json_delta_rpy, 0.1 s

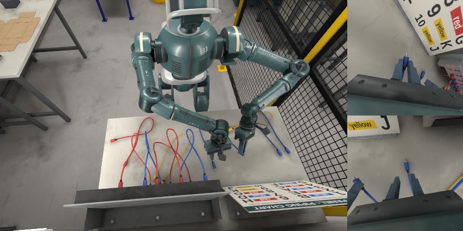R 526 92 64, 25 4 -97, 17 -98 0, 28. L 509 225 59, 65 -11 -75, 43 -76 49, 14. Base. Camera 750 -108 887, -49 1 -87, 7 100 -2

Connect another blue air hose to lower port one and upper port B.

{"right": {"position": {"x": 3.9, "y": 0.2, "z": -3.4}, "rotation": {"roll": -0.1, "pitch": 0.1, "yaw": -0.1}}, "left": {"grip": 0.00}}
